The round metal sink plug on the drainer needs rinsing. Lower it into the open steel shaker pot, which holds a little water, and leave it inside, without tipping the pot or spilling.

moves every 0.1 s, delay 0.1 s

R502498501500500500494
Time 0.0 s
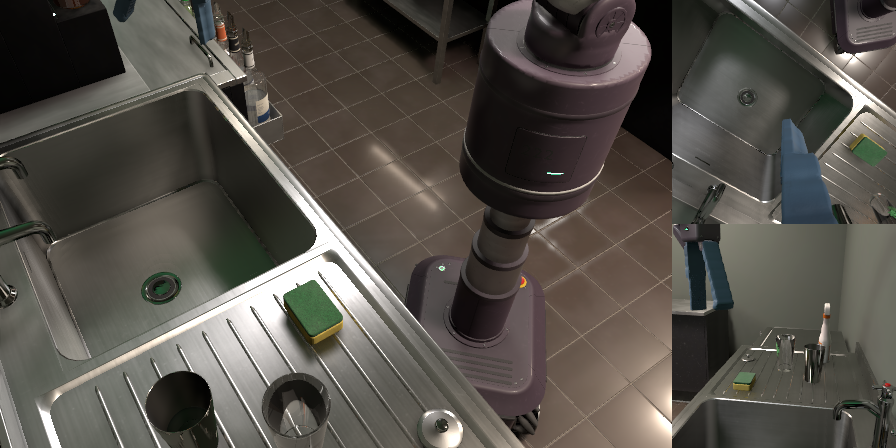C549 R453632466501600500597499477116e510548473

R505500496499500500500
R511503489498501501488
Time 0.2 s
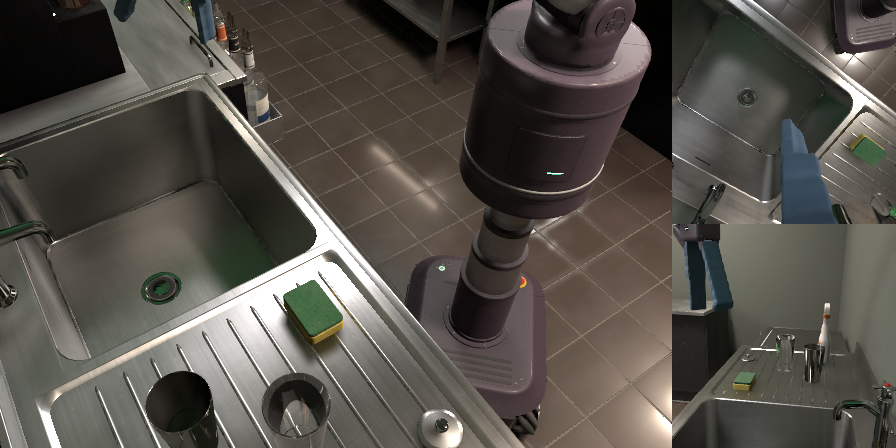C549 R454633466501600500597499477110e510548473

R518505481498501501500
R523506474497501501494
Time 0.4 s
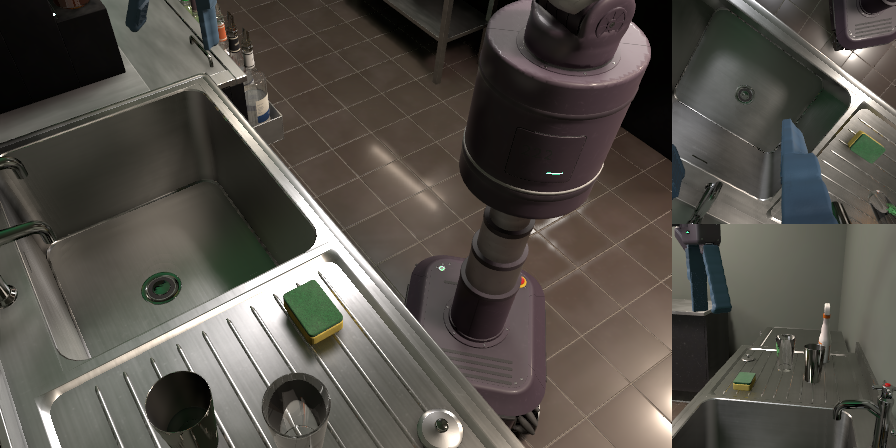C549 R458635460500600498597500476100e513545473

R527507467496502501500
R532510463496502501494
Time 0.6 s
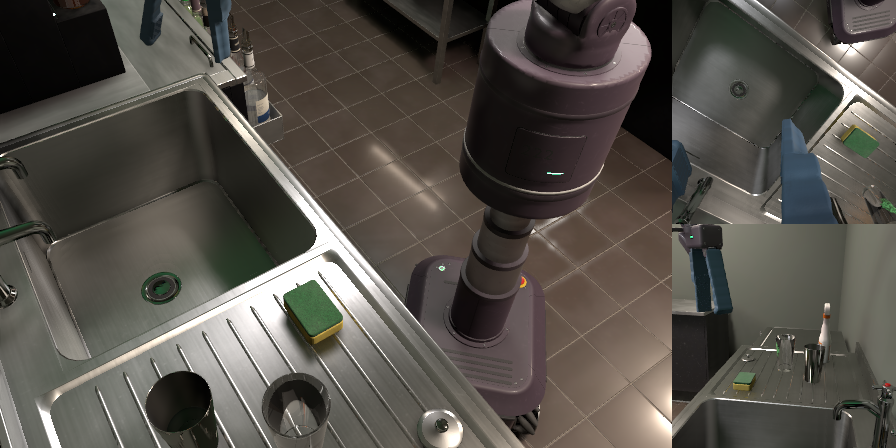C549 R462637454499600496597500475097e518543471

R536510459496501501500
R536511459496501500494
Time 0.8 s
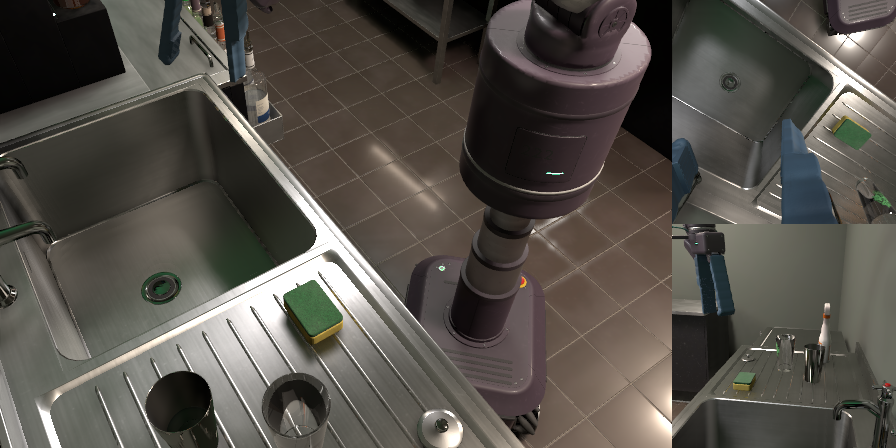C549 R471641443497600494596501474088e523540468

R535511459495502500500
R533511460495502501494
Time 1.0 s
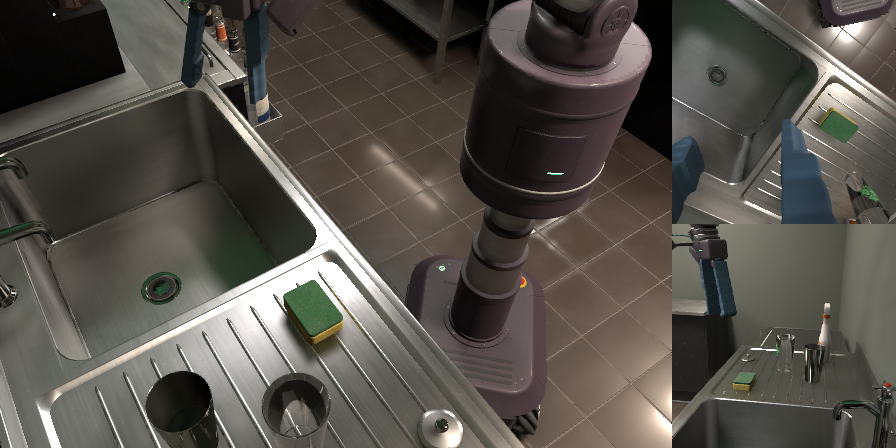C549 R476643436497600492596501472086e528539464

R536512459495501500500
R535511458496501500494
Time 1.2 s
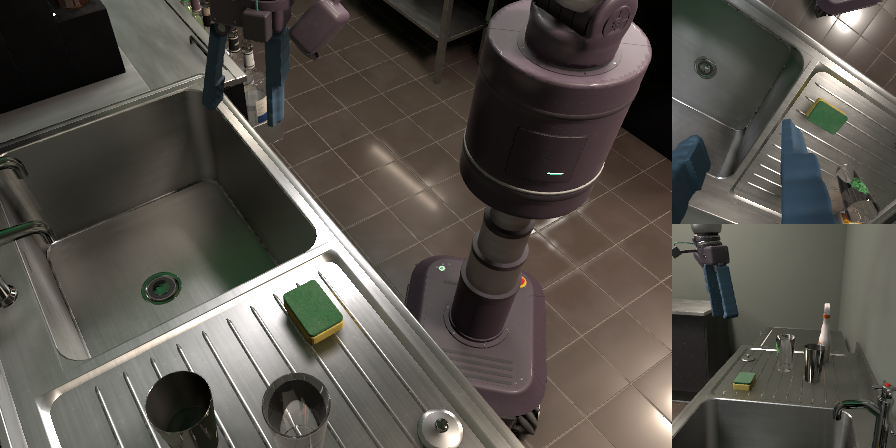C549 R486647425496599489596501471076e532539460

R535511457495502501500
R536512458495502501494
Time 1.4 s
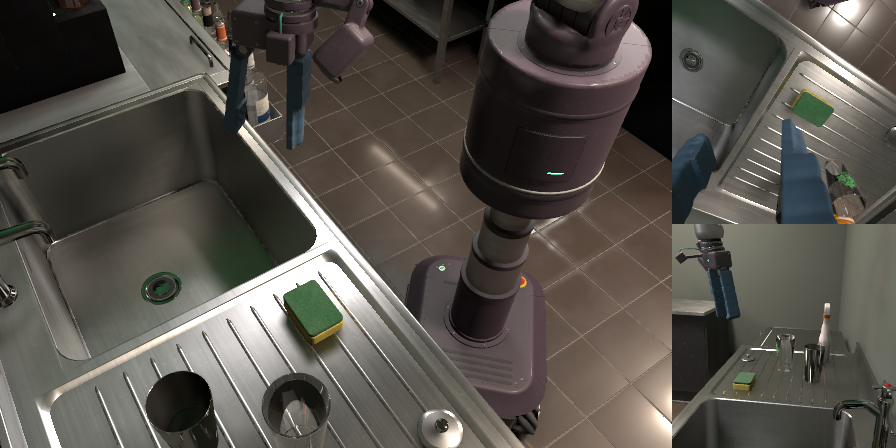C549 R493650415494599486595502469070e537539454

R536511459495501500500
R535511459495501500494
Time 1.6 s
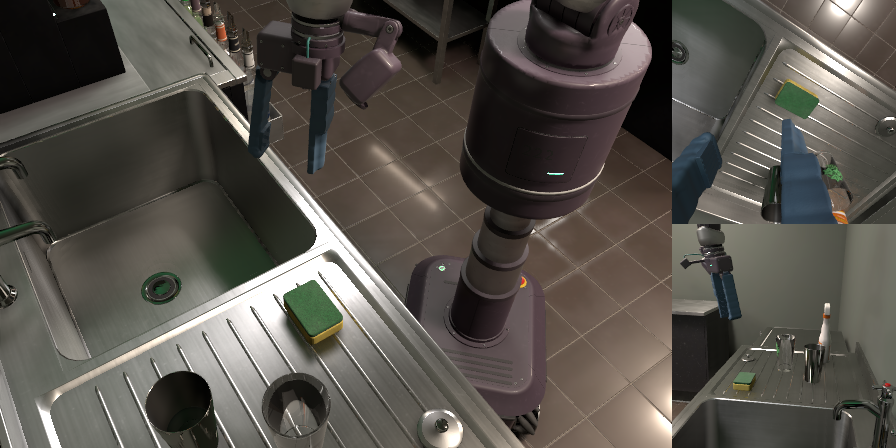C549 R498652408493599485595501469068e542539449

R535512459495501500500e521505473
R535511458495501501494e522506471
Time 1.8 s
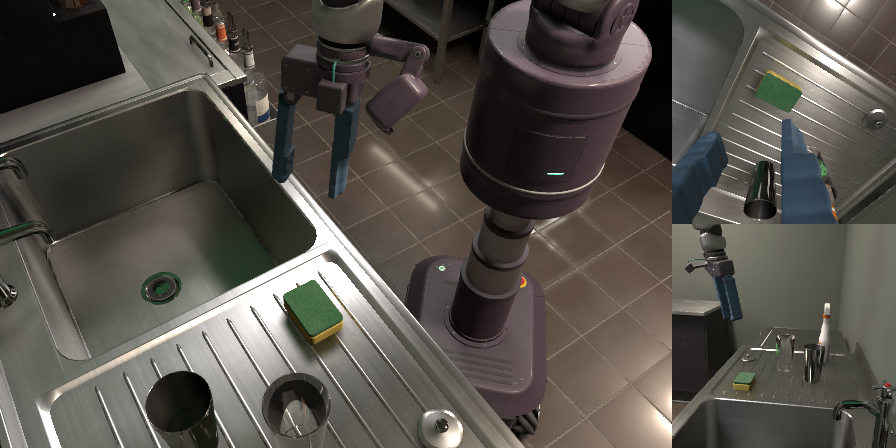C549 R506655399493598482595501467062e547540442

R535512458496501501500
R536514458496501500494
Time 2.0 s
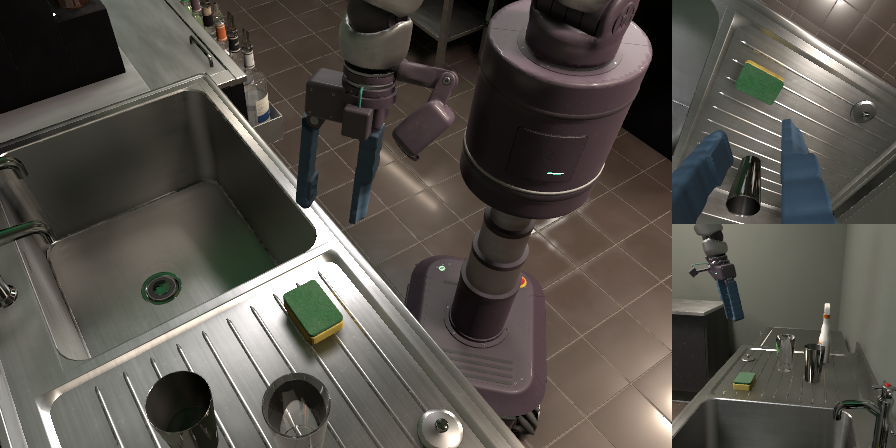C549 R513658390491598481594502466056e552542436

R534515458495501500500
R534517458495501501494
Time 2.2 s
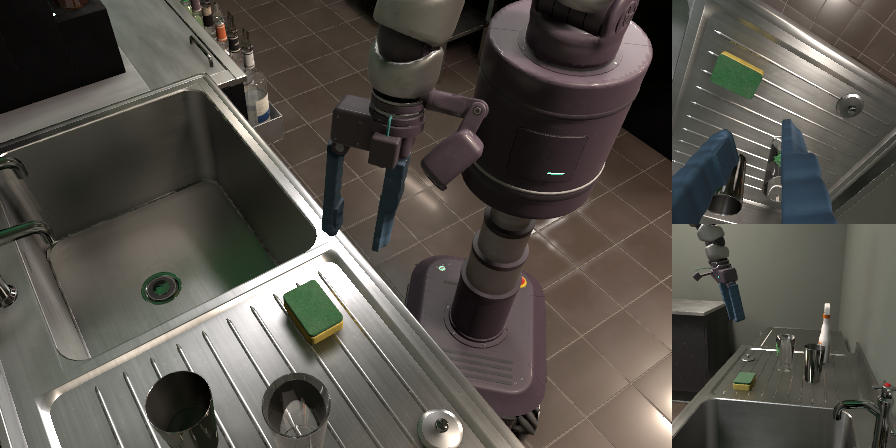C549 R519662381491597479594501465050e556544429

R533519458495502501500
R533521458495502501500
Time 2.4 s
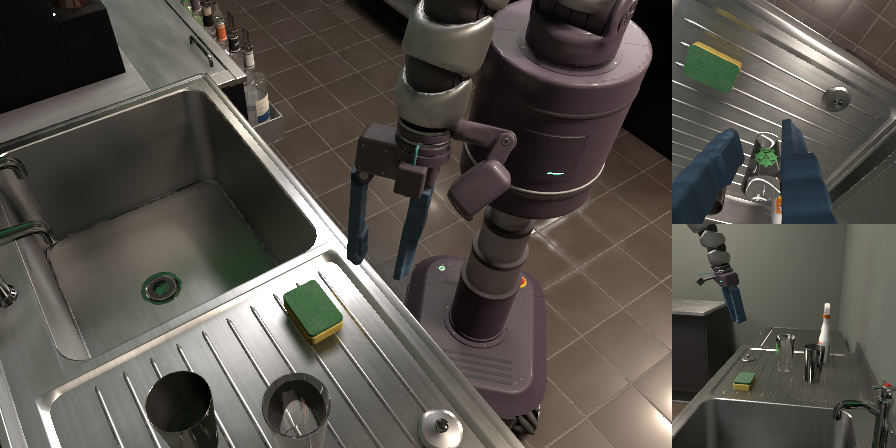C549 R528668370489597476593501463044e561548422

R530523460494501501500
R529526460494501501500
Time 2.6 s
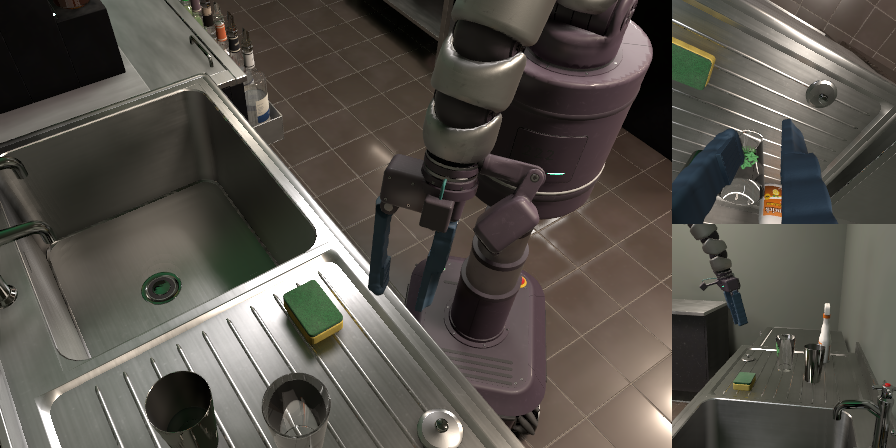C549 R532672363488596474593501463044e565552415

R526530462495501501500
R523534464495501501500
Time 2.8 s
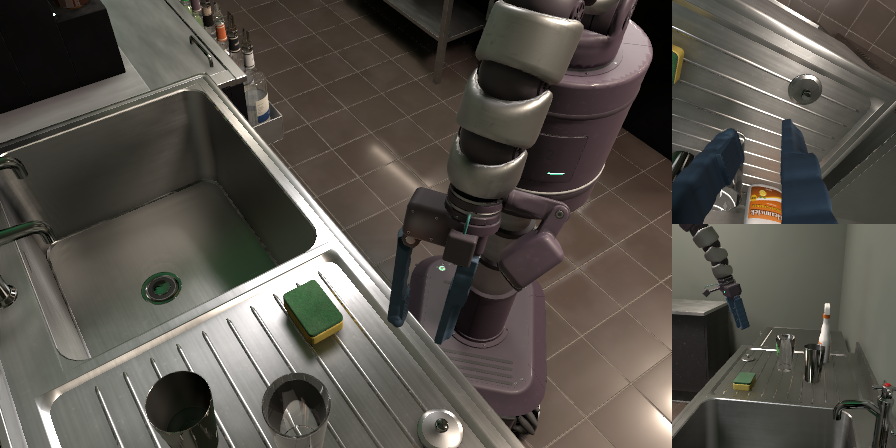C549 R538679355487595472592501462044e569558408

R519536468494501501500
R514539473494501501500
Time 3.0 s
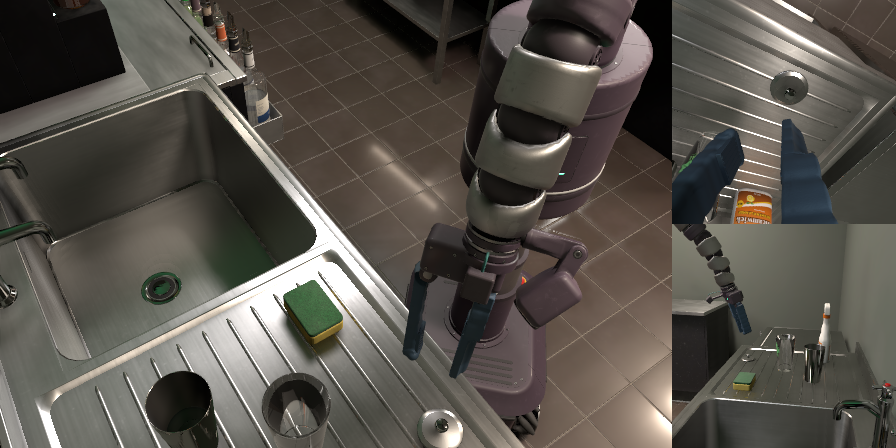C549 R542688347486594470592501461044e571566402

R509536480494501501500
R504533486495501502500
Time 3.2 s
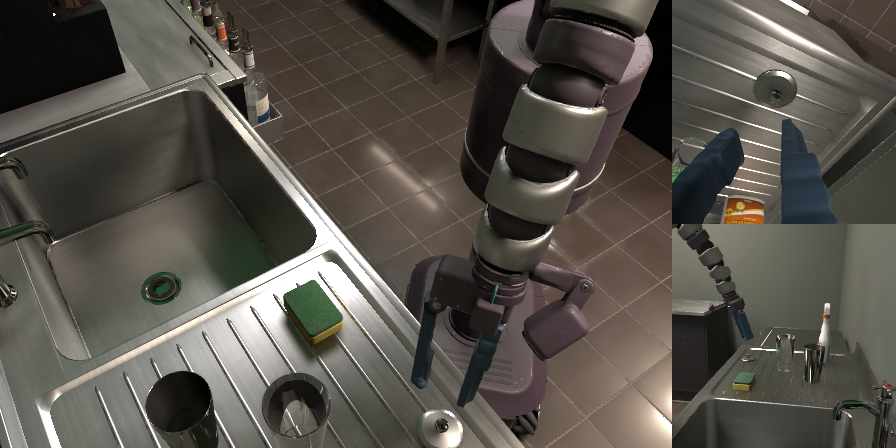C549 R544698342485593467591501459044e572573397

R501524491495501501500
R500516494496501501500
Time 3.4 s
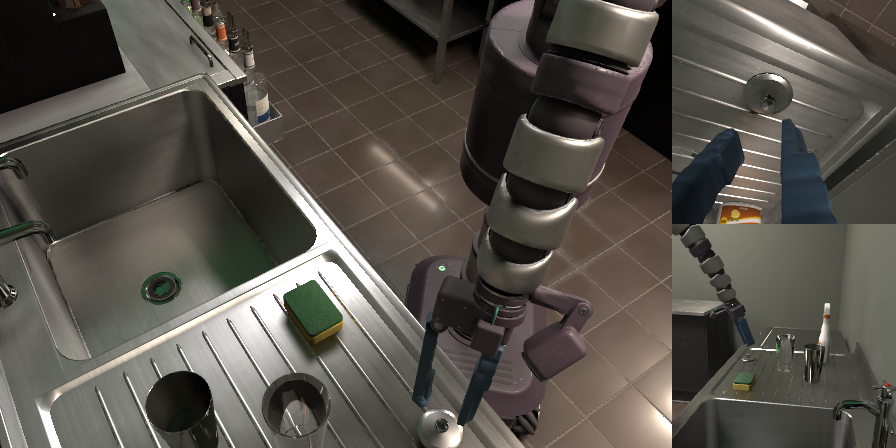C549 R544703340484592465591500459044e571578395

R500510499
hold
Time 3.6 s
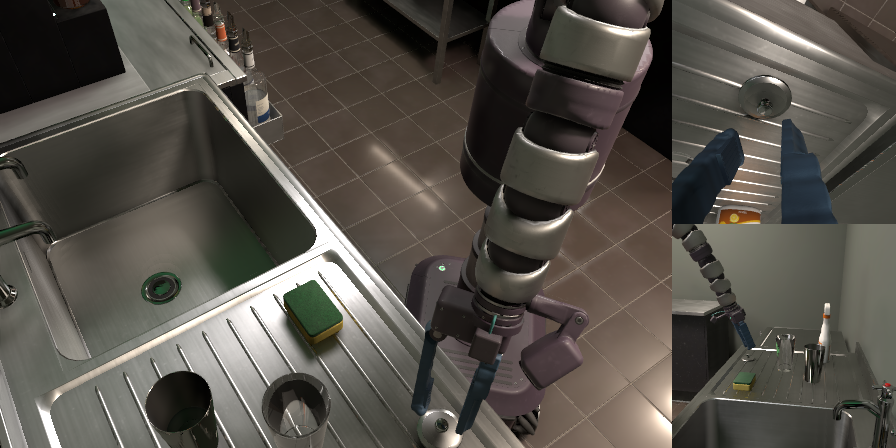C549 R544705340483592464591500458044e571581394

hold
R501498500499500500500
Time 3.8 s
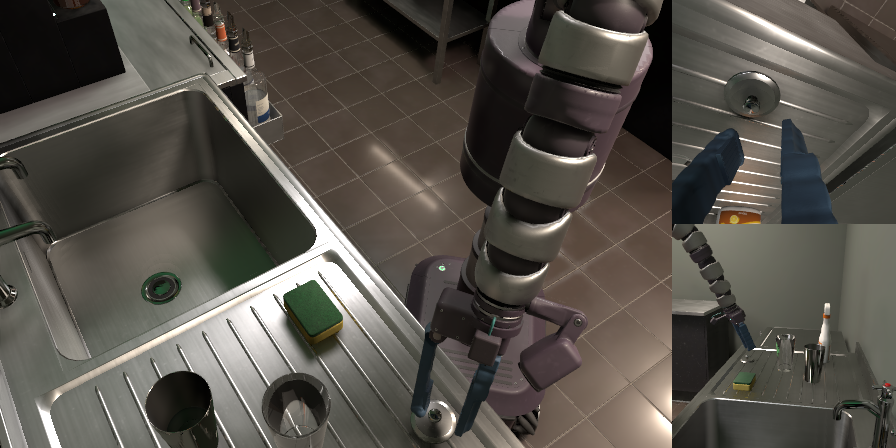C549 R544705340483592464591500458044e570581394

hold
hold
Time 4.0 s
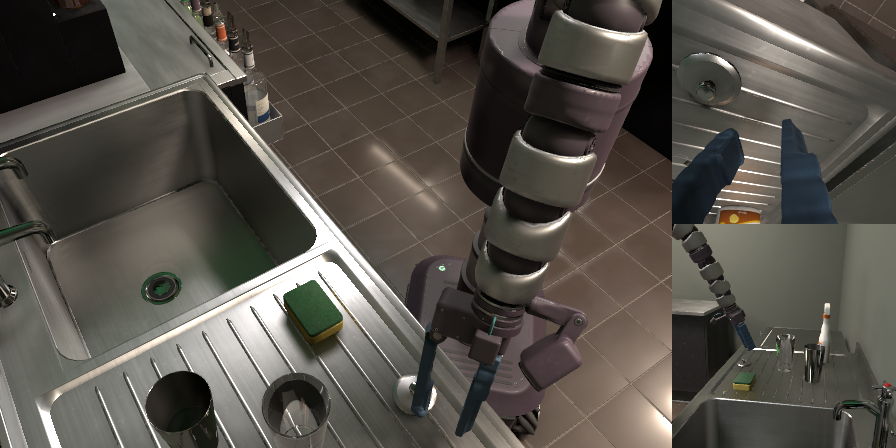C549 R544705340483591463591500458044e570581394

R496499506
R492500514
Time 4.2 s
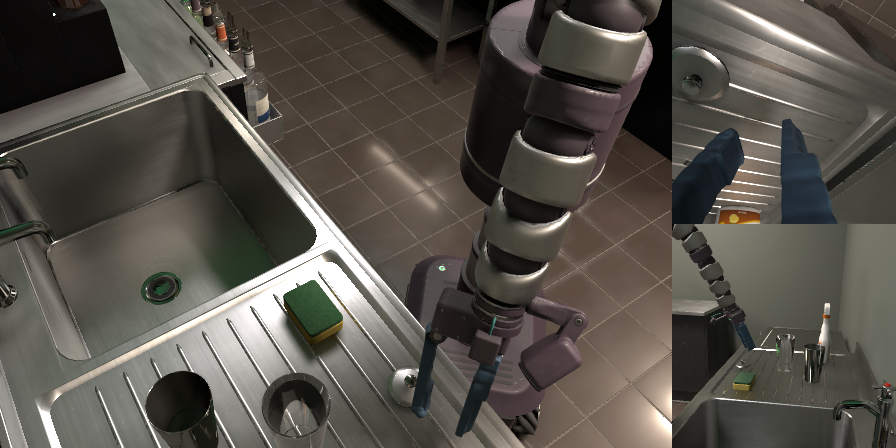C549 R543705341483591463591500458044e569581395

R488500520
R486502522
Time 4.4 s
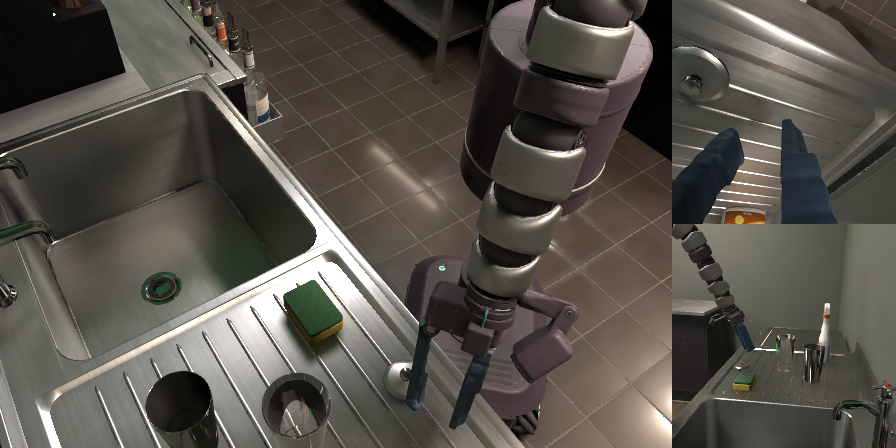C549 R540705346483591462591499459044e565580398

R485507522
R487513519
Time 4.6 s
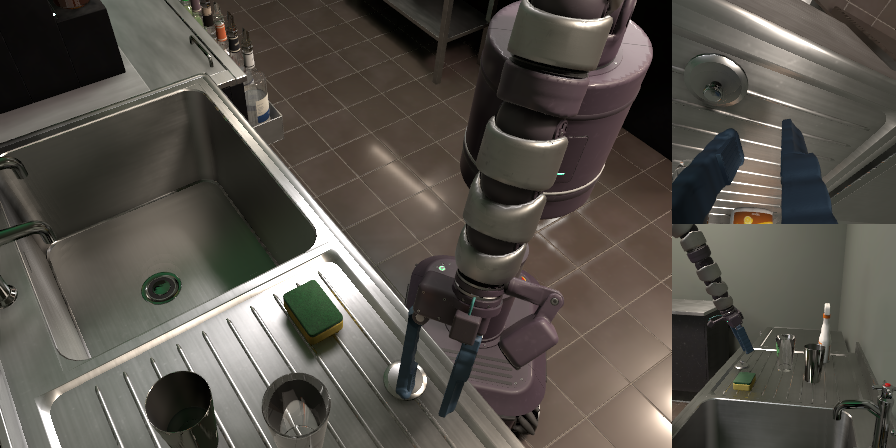C549 R538707349483591462591499459044e560581401

R492516510
R496516501500501501500
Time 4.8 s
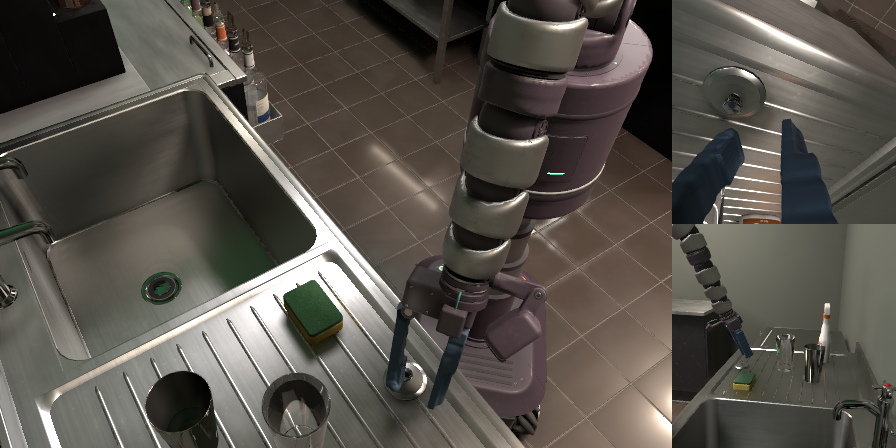C549 R536711352484591463591499459044e557584402

R498512498
R499507500500500501486
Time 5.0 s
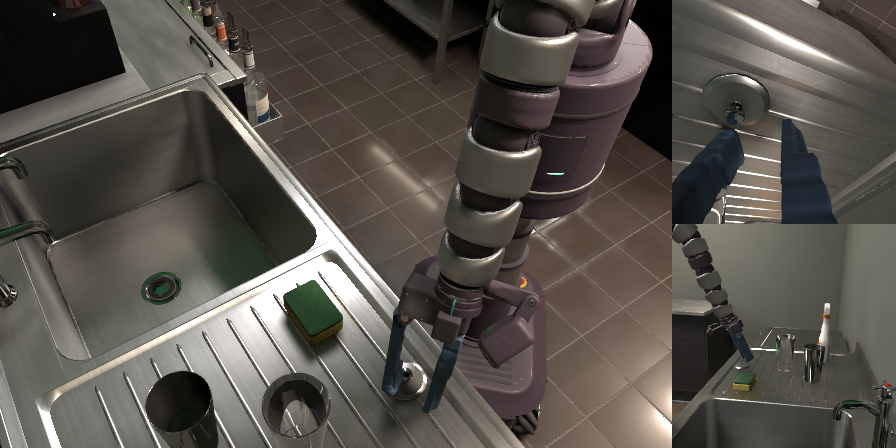C549 R535714351483591463591500458044e557587401

R499502502
R499500502
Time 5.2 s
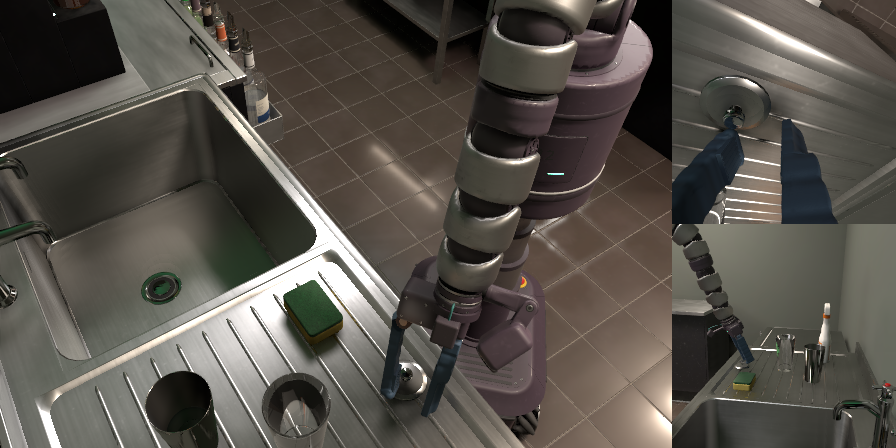C549 R535715351483591463591500458044e556588401

hold
R500499501
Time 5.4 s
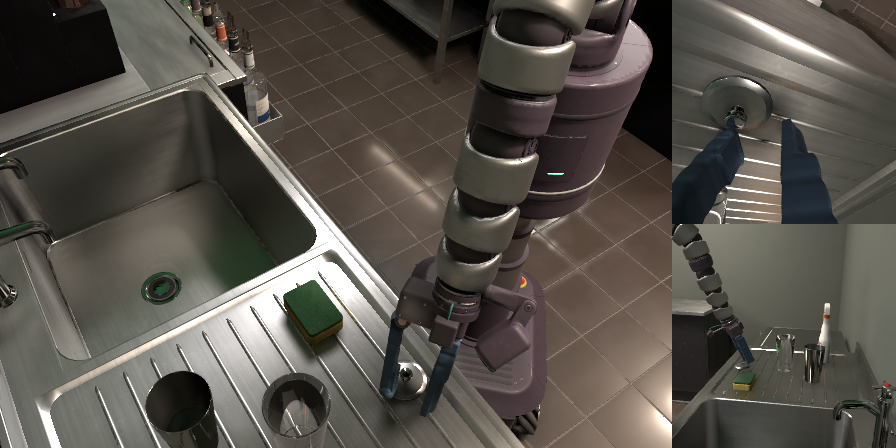C549 R534715351483591463591500458041e556588401

R500498501500500500471
hold
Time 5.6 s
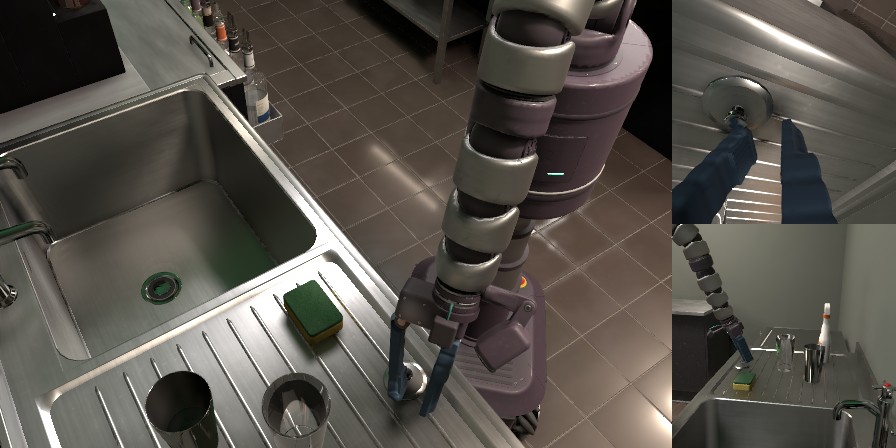C549 R534715351483591463591500458012e556588401

hold
hold
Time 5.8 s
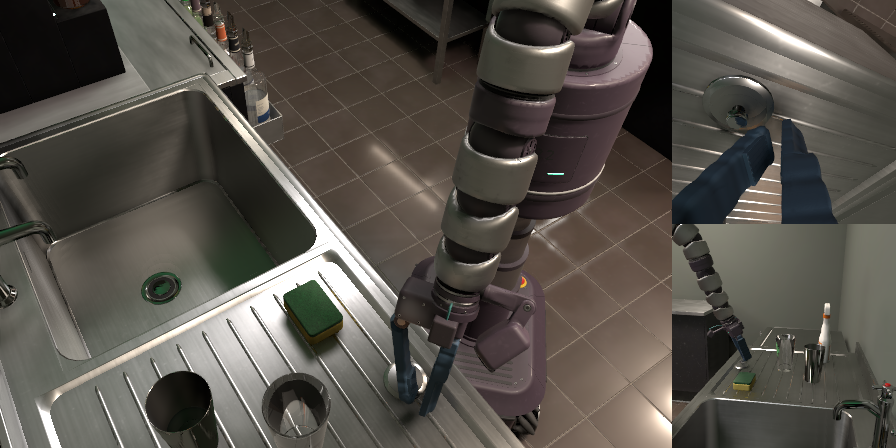C549 R534715351483591463591500458012e556588401

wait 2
R501498501
R502497502
hold
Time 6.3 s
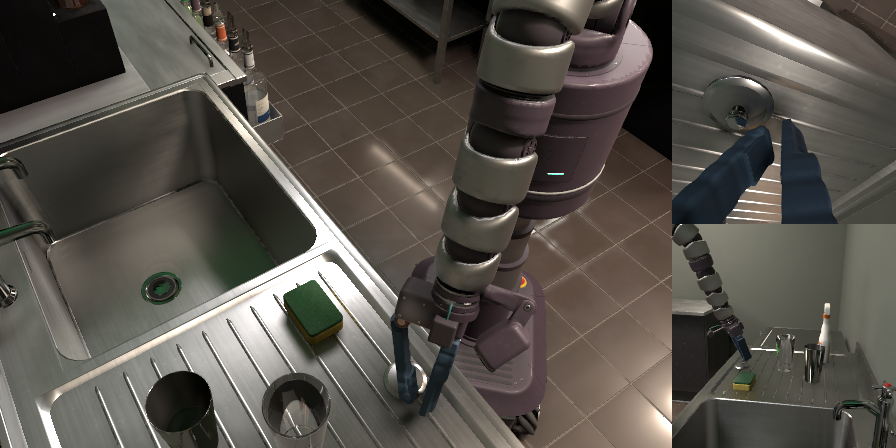C549 R534715352483591463591500458012e556588401

hold
hold
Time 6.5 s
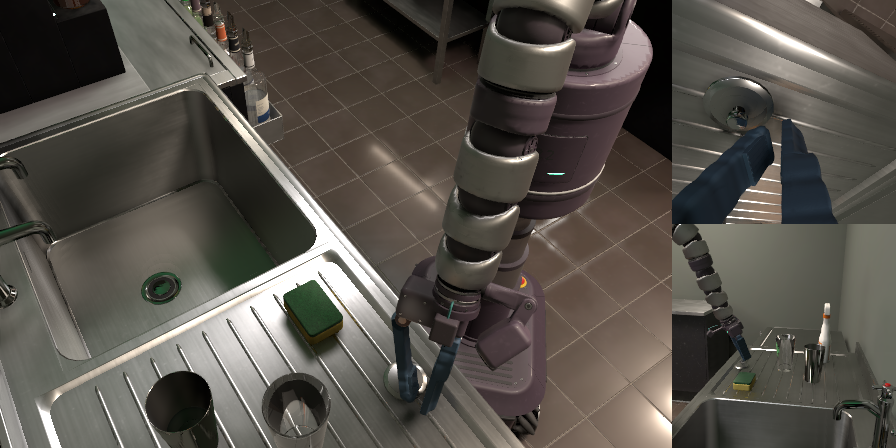C549 R534715352483591463591500458012e556588401

R501489500499502500508
R500481501499503501524
R499478506499503501500
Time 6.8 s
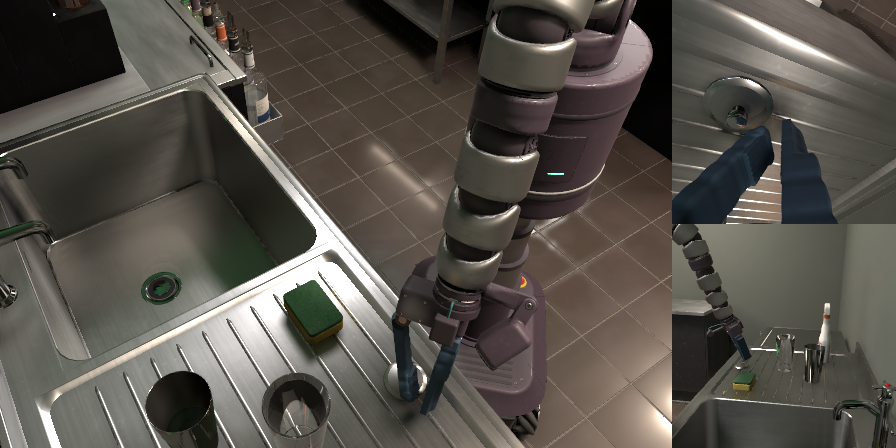C549 R534711352481591463590500456030e558585402

R498481510498503501514
R496488516498504501500
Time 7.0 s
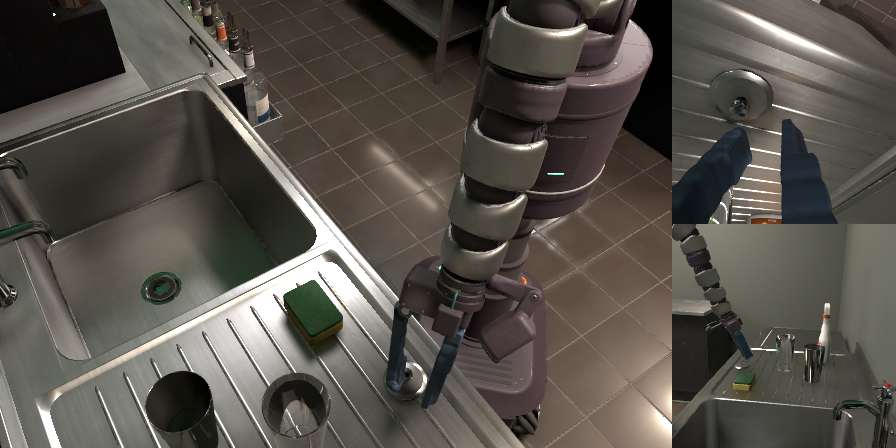C549 R534708353480590462589500455039e558581404

R496497520499504500500
R497501516499503500500e492502510
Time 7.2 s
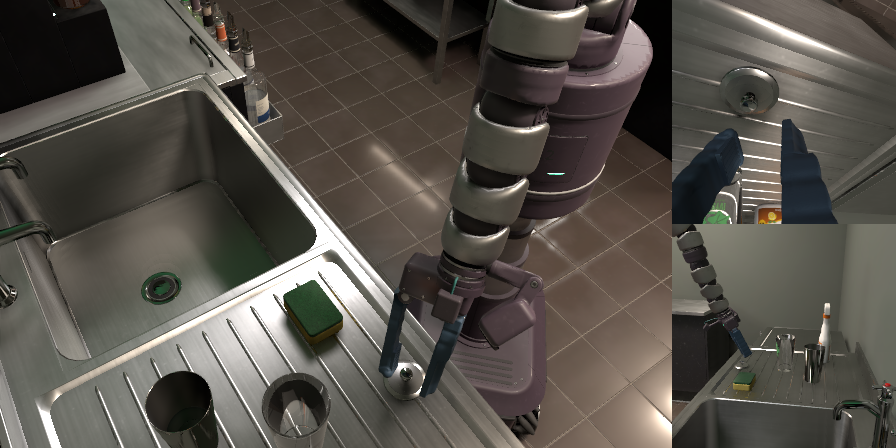C549 R533707358479589461587500451044e557580407

R498503510499503501500e494504507
R500502507e498504501
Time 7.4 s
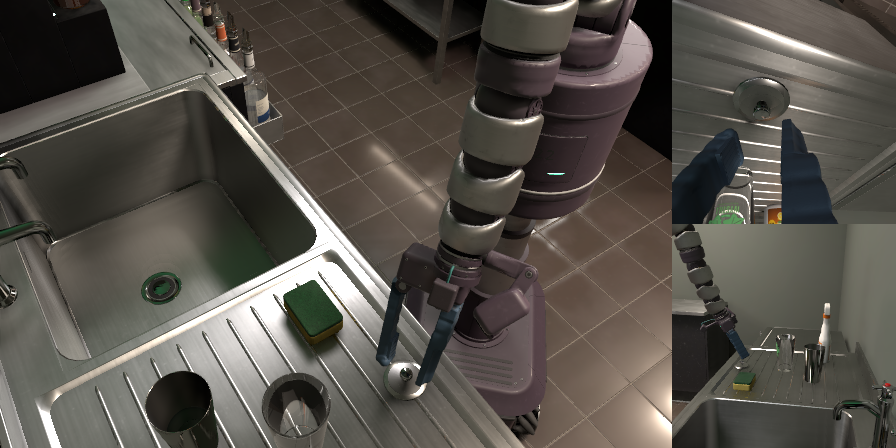C549 R533707360478589460587499450044e555581409

hold
hold
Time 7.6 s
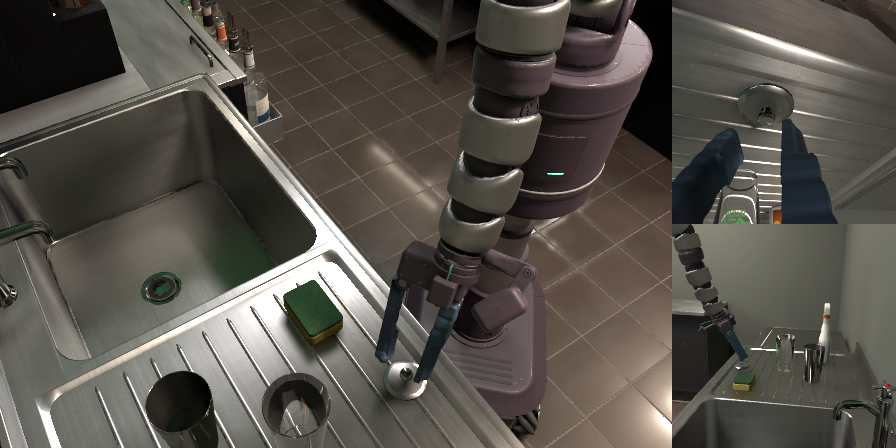C549 R533708361477589460586500449044e555581409

hold
R499504500
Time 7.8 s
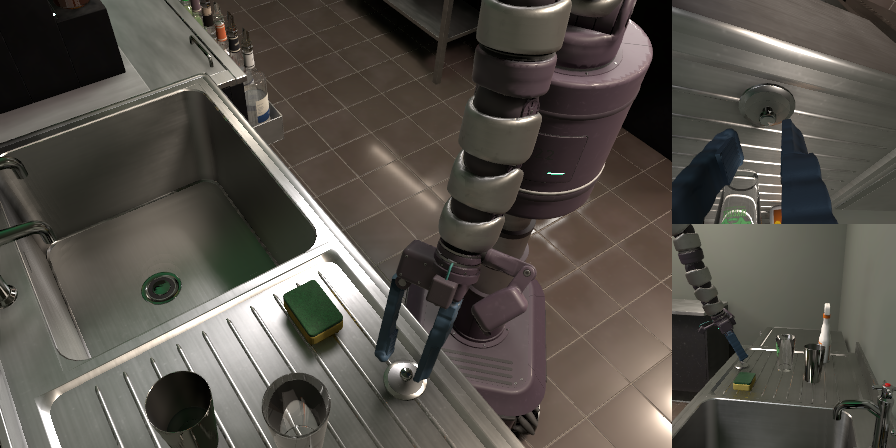C549 R532708361477589461586500449044e555581409

R497510500
R497513499
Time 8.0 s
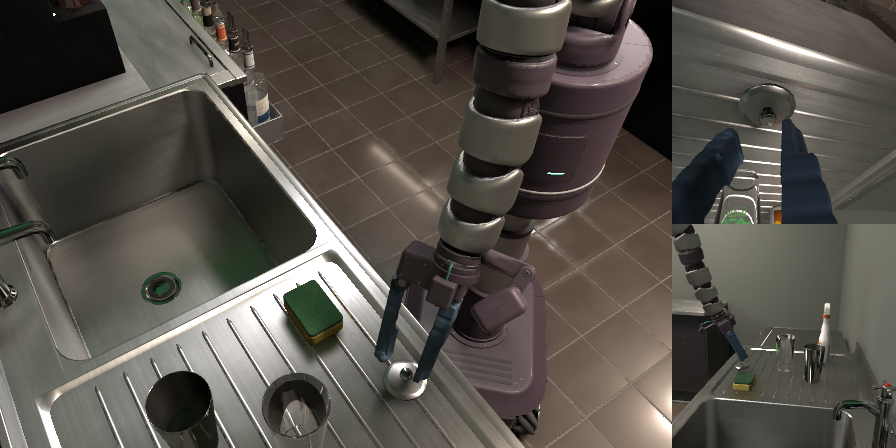C549 R532710361477589461586500449044e554583409

R498512499
R499509499
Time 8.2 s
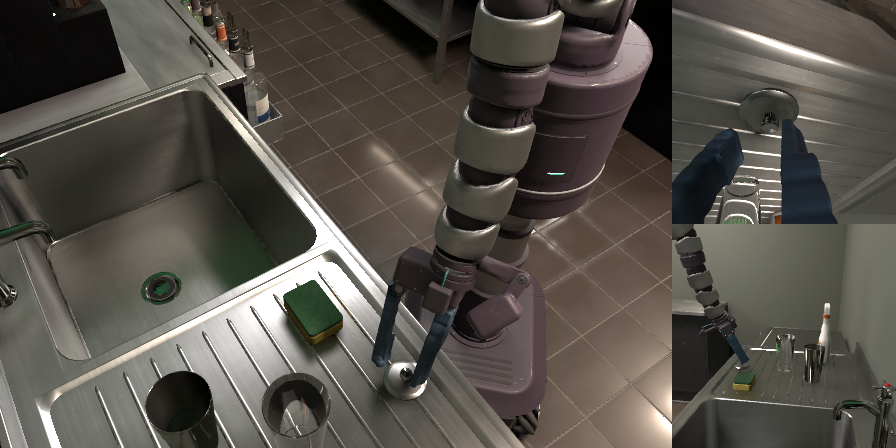C549 R531713360477589461586500449044e553587408

R499505499500500500486
R498501500
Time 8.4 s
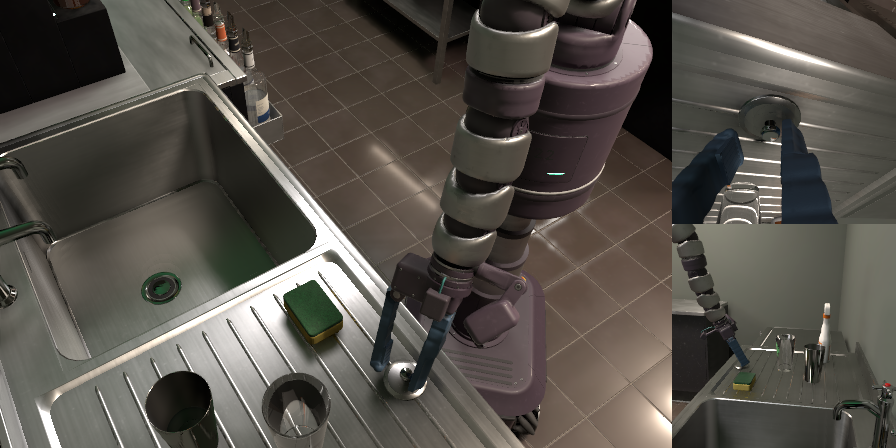C549 R531715360477589461586500449043e552588407

R498499502
hold
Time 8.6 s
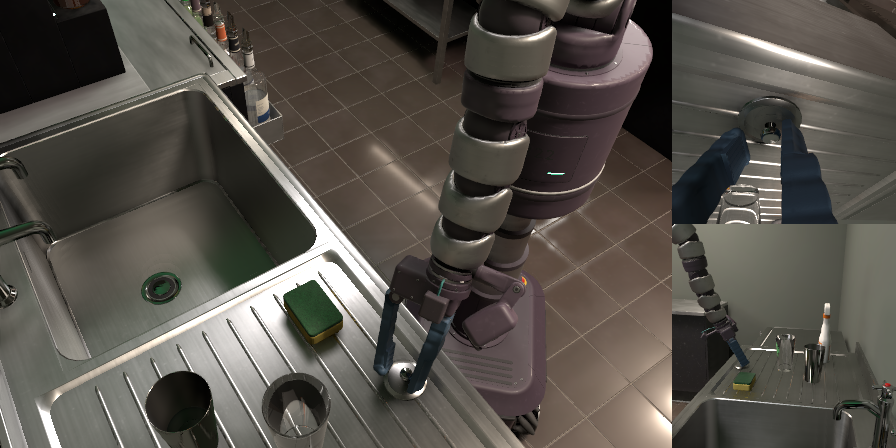C549 R531715360478589461586500449030e552588408

R499499501
hold
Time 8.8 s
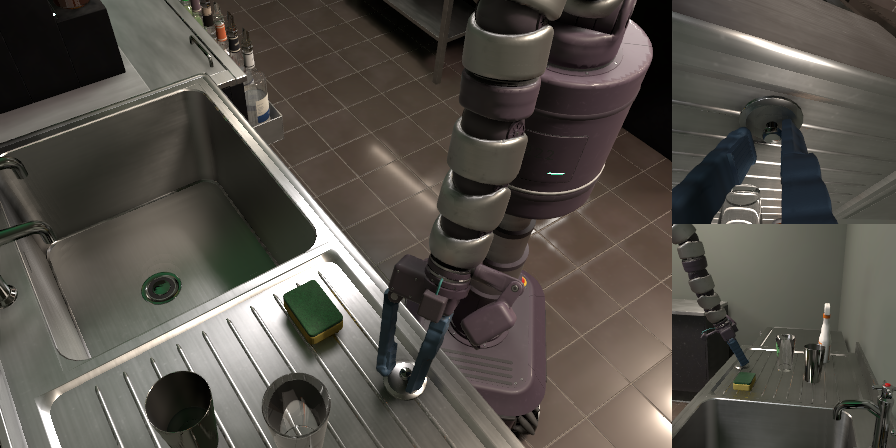C549 R530715360478589461586500449030e552588408

R500499500500500501482
hold
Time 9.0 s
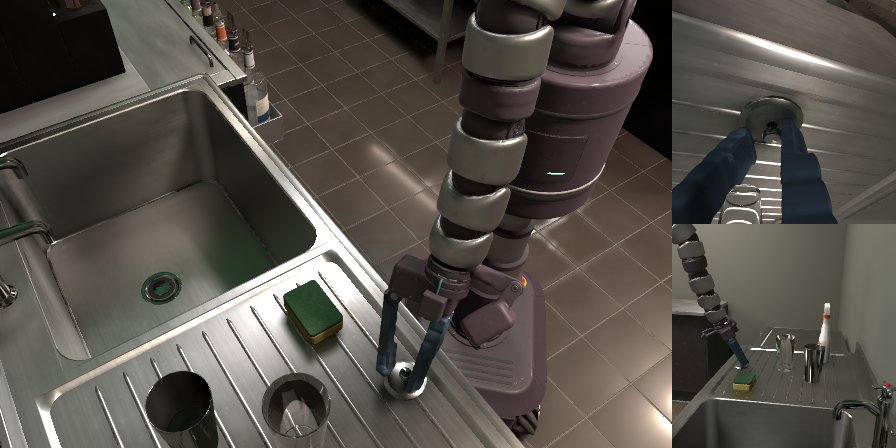C549 R530715360477589461586500449026e552588407

hold
hold
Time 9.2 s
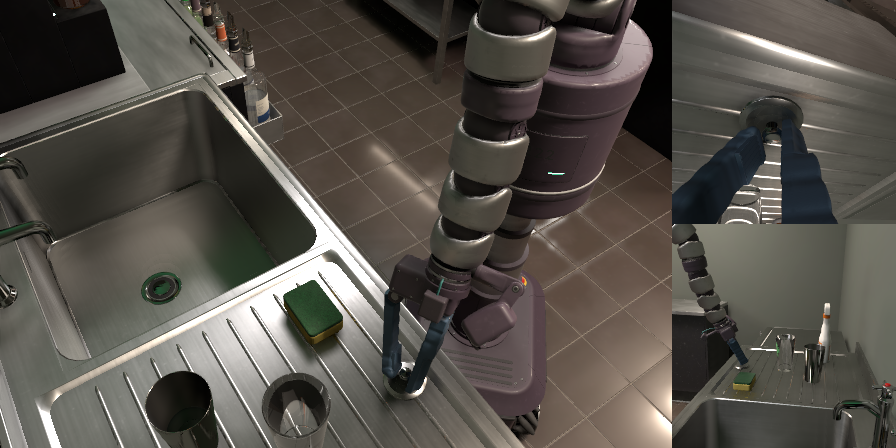C549 R530715360477589461586500449020e552588407

R500499501
hold
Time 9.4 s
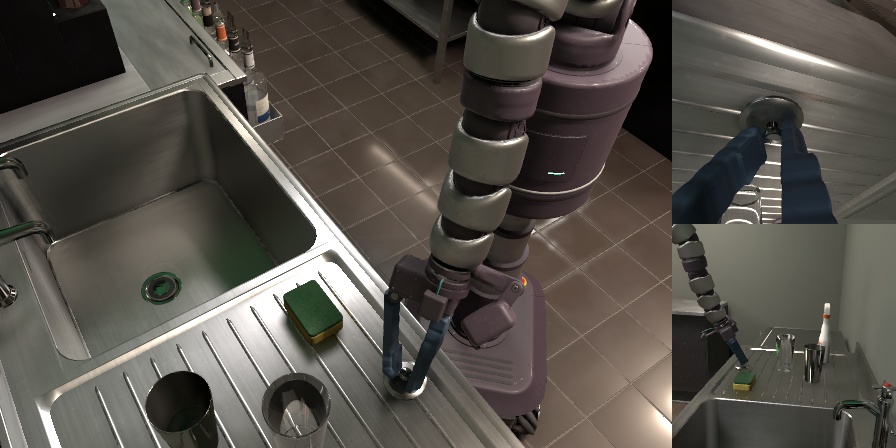C549 R530715360477589461586500449019e552588408

R500499500500500500490
hold
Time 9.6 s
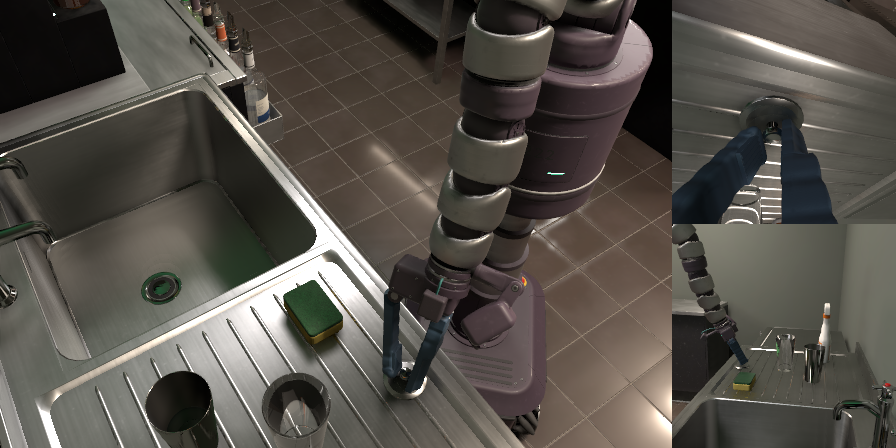C549 R530715360478589461586499449019e552588408

hold
hold
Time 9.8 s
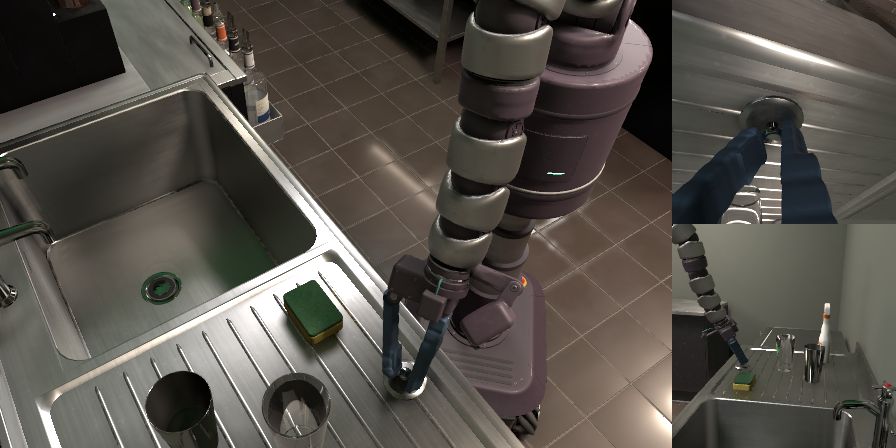C549 R530715360478589461586500449019e552588408

hold
R500491500
R499483500
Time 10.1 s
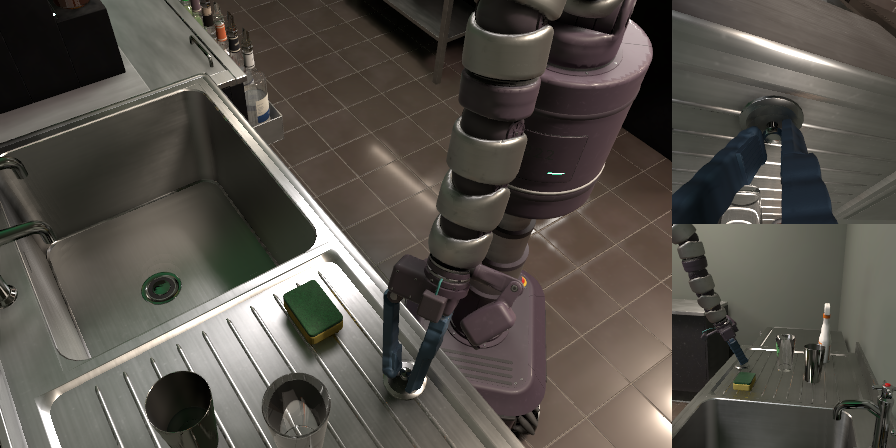C549 R530715360478589461586500449019e552587408

R496474499500501501500
R491468498500502501500
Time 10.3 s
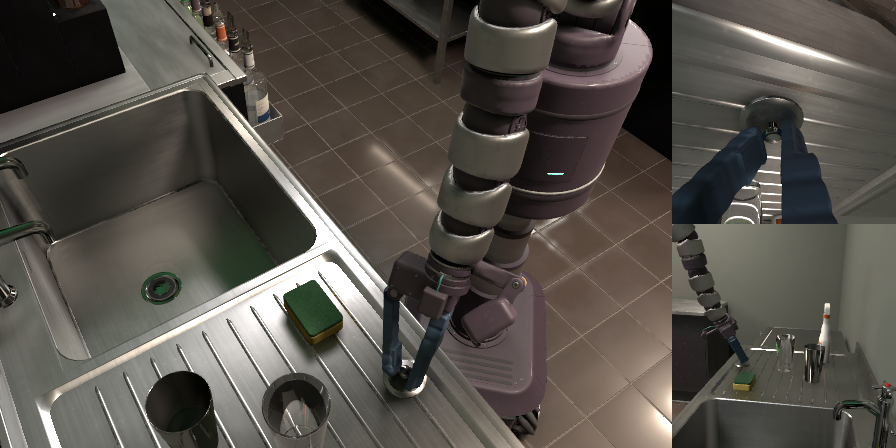C549 R529709360476589461586500449019e554583409

R486461496501503501500
R481454494501504502500
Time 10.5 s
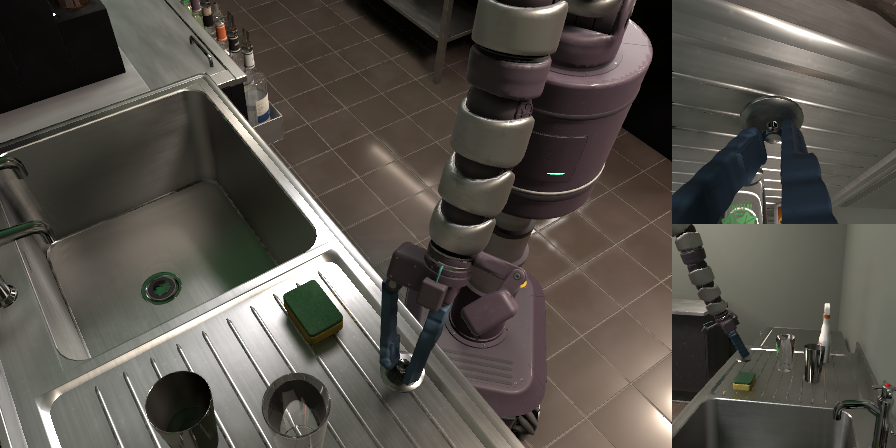C549 R526701359475589462585501447019e556576409

R478451493501504502500
R477453495501503502500
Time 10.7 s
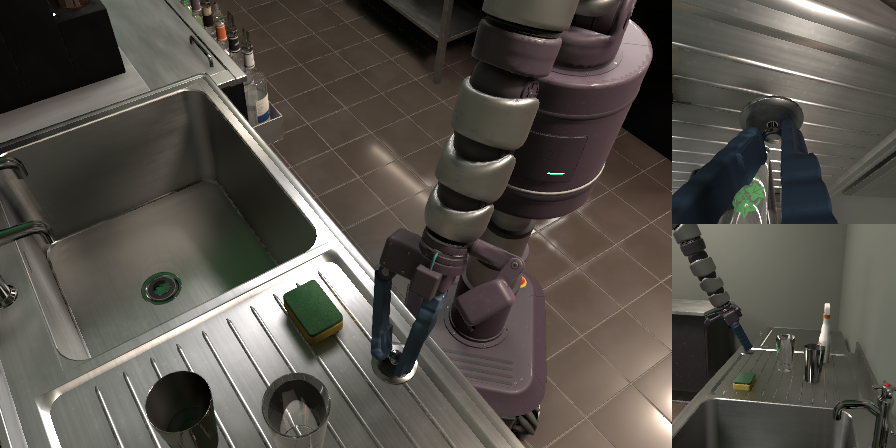C549 R522693358473589463584503445019e560569409

R474455496501503502500
R470455495500504502500
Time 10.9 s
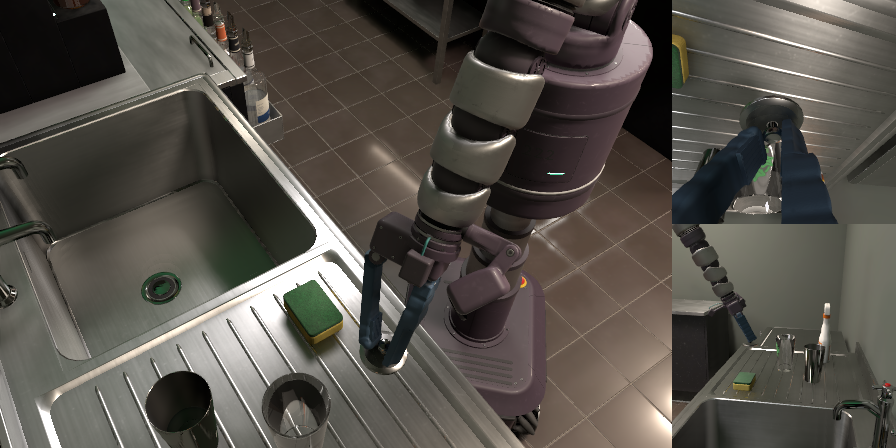C549 R517684357471589464582504443019e562563411

R465459496500504502500
R461465497500503502500e490492504
